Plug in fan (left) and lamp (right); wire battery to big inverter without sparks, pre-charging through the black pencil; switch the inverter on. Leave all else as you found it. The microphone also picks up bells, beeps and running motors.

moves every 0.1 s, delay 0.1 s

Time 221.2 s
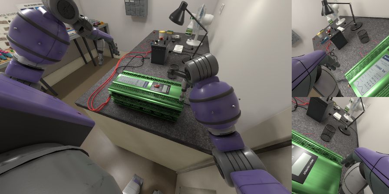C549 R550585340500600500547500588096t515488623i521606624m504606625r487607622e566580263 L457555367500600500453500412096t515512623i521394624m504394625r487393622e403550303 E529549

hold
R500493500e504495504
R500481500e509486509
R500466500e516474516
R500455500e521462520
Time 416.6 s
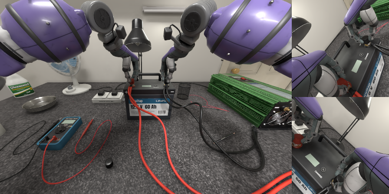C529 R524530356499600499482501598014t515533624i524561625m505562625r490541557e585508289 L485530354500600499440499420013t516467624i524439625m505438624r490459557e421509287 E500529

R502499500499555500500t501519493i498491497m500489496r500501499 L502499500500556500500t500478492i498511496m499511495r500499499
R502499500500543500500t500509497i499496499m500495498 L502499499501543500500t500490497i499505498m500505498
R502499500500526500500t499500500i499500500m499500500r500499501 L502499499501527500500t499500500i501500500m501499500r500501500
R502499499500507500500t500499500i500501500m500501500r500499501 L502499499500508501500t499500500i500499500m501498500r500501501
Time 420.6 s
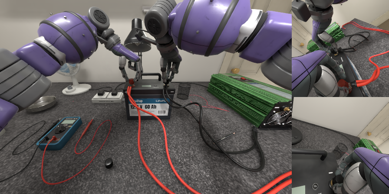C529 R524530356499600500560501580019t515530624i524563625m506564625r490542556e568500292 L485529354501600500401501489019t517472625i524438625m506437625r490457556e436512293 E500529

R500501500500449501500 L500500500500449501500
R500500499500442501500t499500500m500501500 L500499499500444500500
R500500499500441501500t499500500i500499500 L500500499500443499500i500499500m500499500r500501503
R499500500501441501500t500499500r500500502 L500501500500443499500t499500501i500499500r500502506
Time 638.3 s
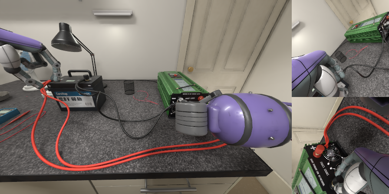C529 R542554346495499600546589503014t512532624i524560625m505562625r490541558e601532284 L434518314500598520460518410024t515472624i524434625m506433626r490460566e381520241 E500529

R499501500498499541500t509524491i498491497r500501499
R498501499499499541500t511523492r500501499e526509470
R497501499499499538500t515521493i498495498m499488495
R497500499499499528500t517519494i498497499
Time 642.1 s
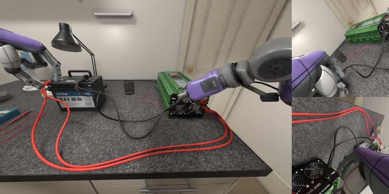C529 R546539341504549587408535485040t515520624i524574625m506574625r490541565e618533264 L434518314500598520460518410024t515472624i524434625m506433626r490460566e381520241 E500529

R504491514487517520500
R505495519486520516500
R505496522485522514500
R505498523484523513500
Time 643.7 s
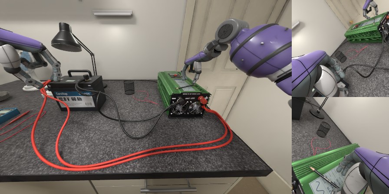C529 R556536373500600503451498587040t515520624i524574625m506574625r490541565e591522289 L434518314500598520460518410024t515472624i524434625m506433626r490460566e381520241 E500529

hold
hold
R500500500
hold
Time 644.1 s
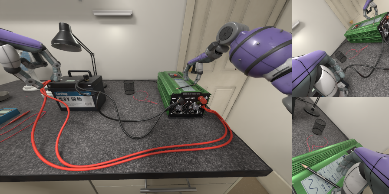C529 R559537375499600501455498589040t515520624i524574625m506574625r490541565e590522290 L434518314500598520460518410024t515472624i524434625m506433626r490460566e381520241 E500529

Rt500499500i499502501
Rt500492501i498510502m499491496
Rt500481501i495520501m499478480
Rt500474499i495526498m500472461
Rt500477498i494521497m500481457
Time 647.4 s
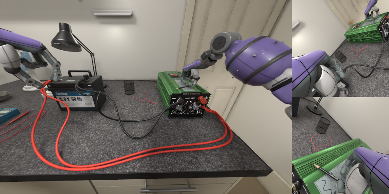C529 R554544372500600501455499589008t517531606i518563607m506543575r490541566e593527289 L434518314500598520460518410024t515472624i524434625m506433626r490460566e381520241 E500529

R500503500
R500503499e503498498
R500502499
hold
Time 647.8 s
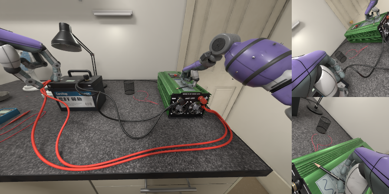C529 R554545372500600501455499589008t517530606i518563608m506543575r490541566e594527288 L434518314500598520460518410024t515472624i524434625m506433626r490460566e381520241 E500529

hold
hold
R500501501
R500504501
R500506500500500501500
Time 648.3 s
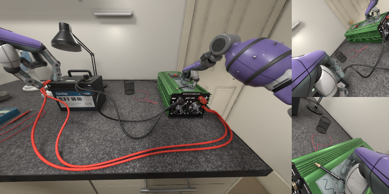C529 R554545372500600501455499589008t517530606i518563608m506543575r490541566e594526288 L434518314500598520460518410024t515472624i524434625m506433626r490460566e381520241 E500529

R500506500
R500505500
R500505500
R500500500
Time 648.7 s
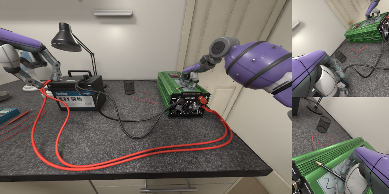C529 R554547372499600502455498589008t517530606i518563607m506543575r490541566e594528288 L434518314500598520460518410024t515472624i524434625m506433626r490460566e381520241 E500529

hold
hold
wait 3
Rt500503500i500497500
Rt500505500i500495500
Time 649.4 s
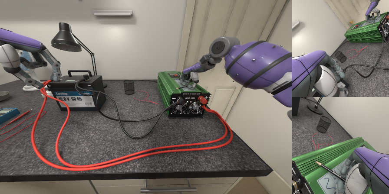C529 R554547372499600501455498589008t517530606i518563607m506543575r490541566e594528288 L434518314500598520460518410024t515472624i524434625m506433626r490460566e381520241 E500529

R500501500
Ri500495500
R500502500i500496500
Rt500501500i500496500
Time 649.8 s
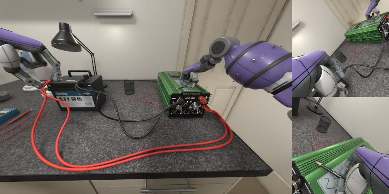C529 R554547372499600501455498589000t517535606i518558607m506543574r490541566e594528288 L434518314500598520460518410024t515472624i524434625m506433626r490460566e381520241 E500529

Rt500502501i500496501
Rt500503501i500496501
Rt500503500i500496500
R501502500t500499499i500499499
Rt501501498i501497498m500500499r500500498
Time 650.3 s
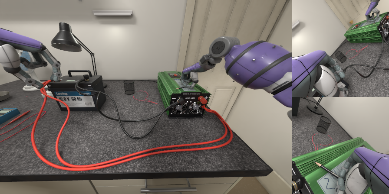C529 R554547372499600502455498589000t517537607i519554608m506543574r490541566e595528288 L434518314500598520460518410024t515472624i524434625m506433626r490460566e381520241 E500529

Rt501502498m500500497r500500497
R500501500t501503499r500500497
Rt500503499i500497499m500500497r500500497
Rm500500497r500500497
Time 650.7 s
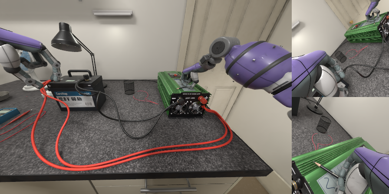C529 R554547372499600501455498589000t518537606i519553607m506543572r490541564e594528288 L434518314500598520460518410024t515472624i524434625m506433626r490460566e381520241 E500529

Rt500504499m500500497
Rt501504498i501496498m500500497r500501498
R500500500t501505498i501495498m500500497r500501498
R500497500t501506497r500501498
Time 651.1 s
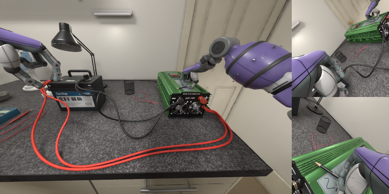C529 R554547372499600501455498589000t518537606i519553607m506543568r490541561e594528288 L434518314500598520460518410024t515472624i524434625m506433626r490460566e381520241 E500529

R500493500i501494497m500501498
R500488500t500507497i501493496r500500499
R498486500t500508496i501492495m500501499r500500499
R491485498500501500500
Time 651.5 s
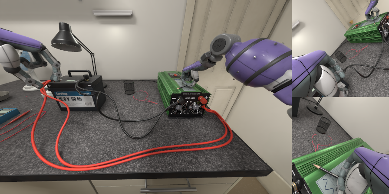C529 R554544372499600501455498589000t518537606i519553608m506544566r490542559e594526288 L434518314500598520460518410024t515472624i524434625m506433626r490460566e381520241 E500529

R481485495500502500500t501509496i502491494m500500498r500501498
R467489488500505501500
R457494483499507501500
R454497480499508501500
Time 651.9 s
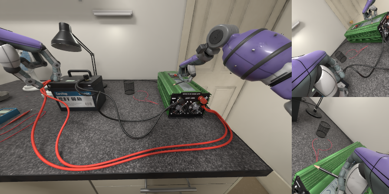C529 R546539369498600501458498591000t517538606i519553608m506545564r490543557e591524289 L434518314500598520460518410024t515472624i524434625m506433626r490460566e381520241 E500529

R453498480499508502500e491493505
R454499479498509502500e488492506
R454498479498509502500
R453498480499508502500
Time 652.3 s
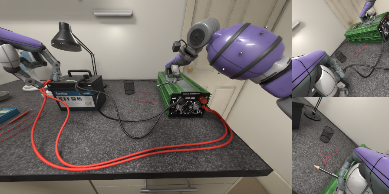C529 R527538360496600500470499595000t517538606i519553608m506545564r490543556e587522292 L434518314500598520460518410024t515472624i524434625m506433626r490460566e381520241 E500529

R455502480499508502500
R460511478499507502500
R466522476499505502500
R474534476499503501500
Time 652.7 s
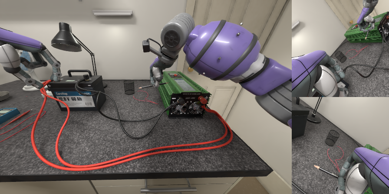C529 R508539351494600499481499598000t517538606i519553608m506545564r490543556e578521295 L434518314500598520460518410024t515472624i524434625m506433626r490460566e381520241 E500529

R483539478e499515502
R487540480
R490534483
R492529486
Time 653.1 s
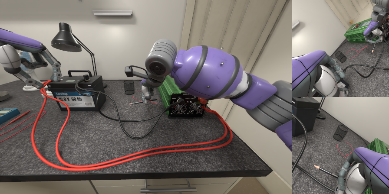C529 R499555341493600499484500599000t517538606i519553608m506545564r490543556e577528296 L434518314500598520460518410024t515472624i524434625m506433626r490460566e381520241 E500529

R494521490
R497511495
hold
Ri502490493m500501499
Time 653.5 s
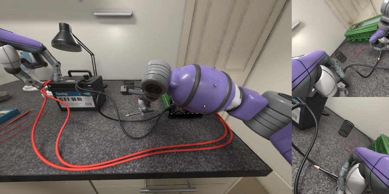C529 R497564336493600499483500599000t517538606i519553608m506545564r490543556e577533297 L434518314500598520460518410024t515472624i524434625m506433626r490460566e381520241 E500529

hold
R500501500500500501500
R500506503500499503500
R499513505499497504500
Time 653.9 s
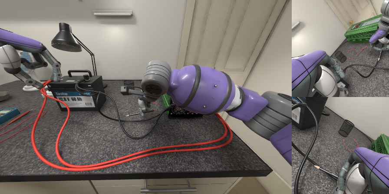C529 R497564336492600499483500599000t517538606i519553608m506545563r490543556e577533297 L434518314500598520460518410024t515472624i524434625m506433626r490460566e381520241 E500529

R497521505499496505500
R494526503499497505500
R489526499499498504500
R485523496e492510502
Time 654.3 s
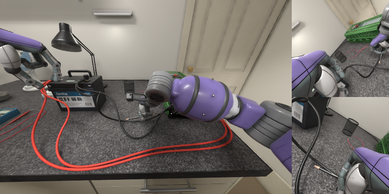C529 R495572338486599497479500598000t517538606i519553608m506545563r490543556e579540295 L434518314500598520460518410024t515472624i524434625m506433626r490460566e381520241 E500529

R483520494
R484515494
R489513495
R495512498
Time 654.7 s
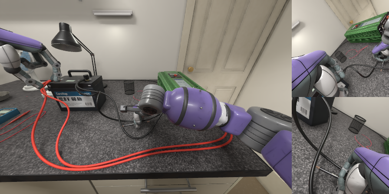C529 R488581335484599496478500598000t517538606i519553608m506545563r490543556e574544296 L434518314500598520460518410024t515472624i524434625m506433626r490460566e381520241 E500529

R499509499
R500506500t501506497i502493495
Rt500502500i500498499
Rt500499500i500501500
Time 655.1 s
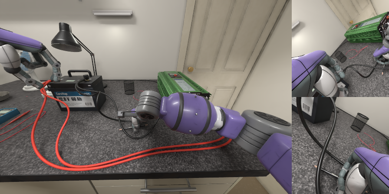C529 R487584335484599496478500598000t517538606i519553608m506545563r490543556e574546296 L434518314500598520460518410024t515472624i524434625m506433626r490460566e381520241 E500529

Rt500498500i499502500
Rt500498500i500502500
Rt500497500i499503500
Rt500494500i499507500m500499505r500498504
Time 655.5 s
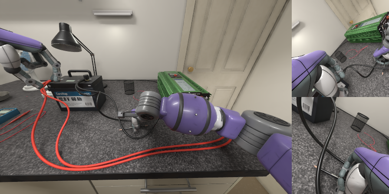C529 R487585335484599496478500598000t517536606i519555608m506545563r490543556e574546296 L434518314500598520460518410024t515472624i524434625m506433626r490460566e381520241 E500529

Rt500496500m500498507r500499505
Rm500498507r500499505
Rm500500506r500499505
Rm500500505r500499505
